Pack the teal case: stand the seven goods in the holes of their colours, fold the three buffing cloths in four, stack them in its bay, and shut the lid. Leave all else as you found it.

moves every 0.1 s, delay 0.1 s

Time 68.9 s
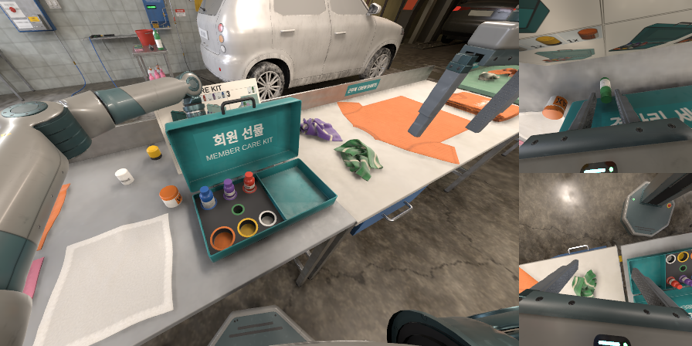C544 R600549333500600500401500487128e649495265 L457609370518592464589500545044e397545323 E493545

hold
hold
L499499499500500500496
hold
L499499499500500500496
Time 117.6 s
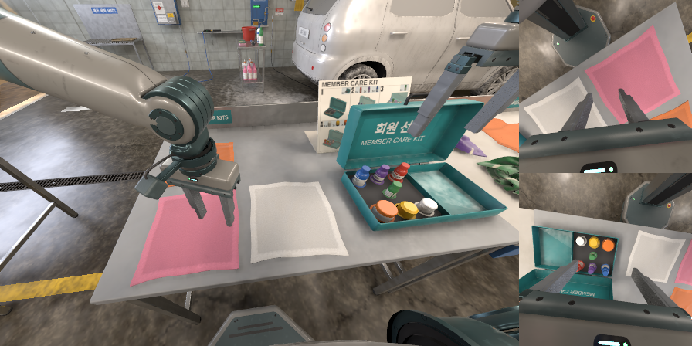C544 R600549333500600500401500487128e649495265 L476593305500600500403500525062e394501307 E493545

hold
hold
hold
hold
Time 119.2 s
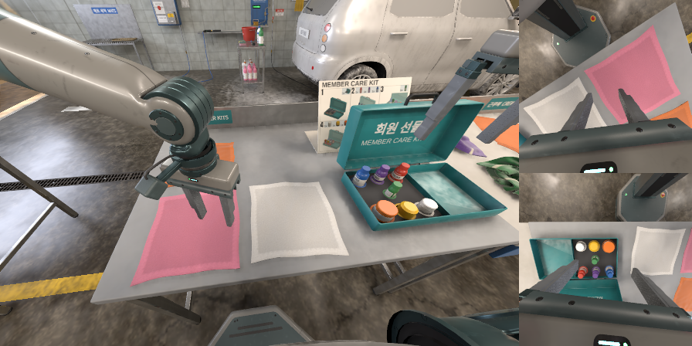C544 R605552331495600501400495504128e653500261 L476593305500600500403500525062e395501307 E493545

R511510490500514504500e511518487
R511511490499515505500e511519488
R510513490499516505500e512522488
R508515491499517506500e512524489
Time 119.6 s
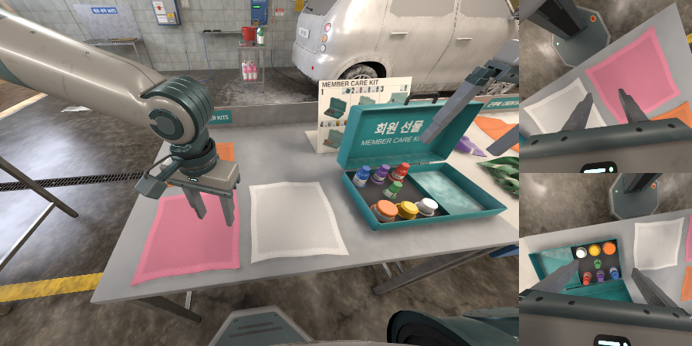C544 R609556328490600501402490520128e657506256 L476593305500600500403500525062e394501307 E493545

R506517491498517506500
R504518492498517506500
R502519492497517506500
R499520494497517507500
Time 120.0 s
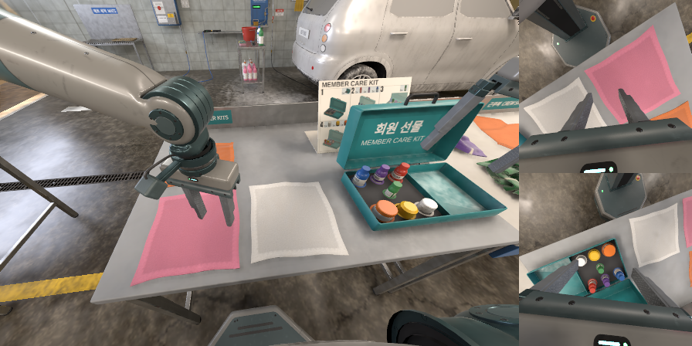C544 R611563325483598502410483541128e662518252 L476593305500600500403500525062e394501307 E493545

R497521495496517507500e510533499
R494522496496516507500e509535503
R490523497495515507500e508535506
R487522498495515507500e507536508
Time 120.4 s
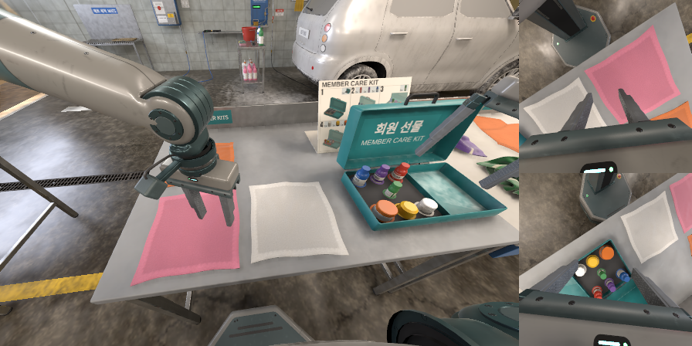C544 R610569324476597502420479556128e665526251 L476593305500600500403500525062e394501307 E493545

R483521499494515507500e506536511
R480520501494514507500e504536516
R477520502494513506500e502535521
R474518504493512505500e501534524
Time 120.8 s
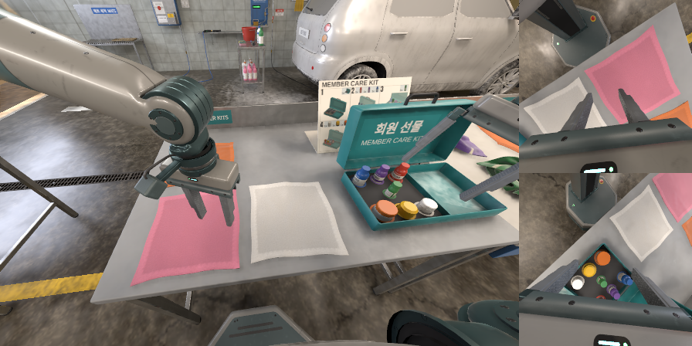C544 R605576325468595500433477570128e667537254 L476593305500600500403500525062e394501307 E493545

R472516504493511504500e500531527
R470514505493510504500e497528529
R468513505493510503500e495525531 Le501501501
R467511505493509502500e494522533
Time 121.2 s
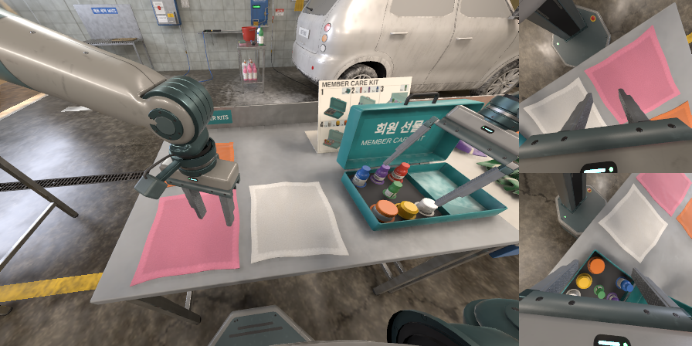C544 R596582326463593497443480580128e667547262 L476593305500600500403500525062e394501307 E493545

R465509505494509501500e492518536
R463507505494508499500e490513539 Le501500500
R465505505494508498500e490508538
R466502504494508497500e489503538
